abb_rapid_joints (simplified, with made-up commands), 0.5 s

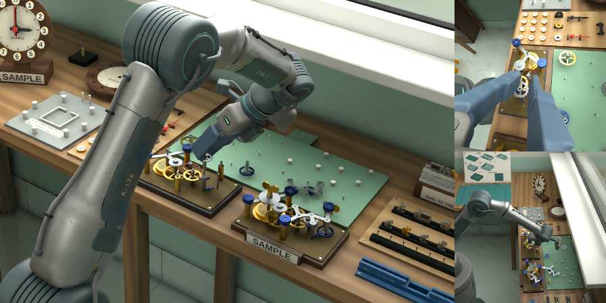R joints 19 32 93 37 73 79, 579 -36 75, -1 62 -79, 90 -34 -27, 18. Torso joints 25. Base. Camera -617 -439 934, 79 24 -56, 32 -95 5
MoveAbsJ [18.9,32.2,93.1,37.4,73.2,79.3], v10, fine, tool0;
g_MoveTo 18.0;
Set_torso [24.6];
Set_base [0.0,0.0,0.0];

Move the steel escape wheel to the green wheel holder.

MoveAbsJ [19.3,39.2,81.6,38.6,73.7,86.3], v150, fine, tool0;
g_MoveTo 10.1;
Set_base [0.0,-0.2,0.0];
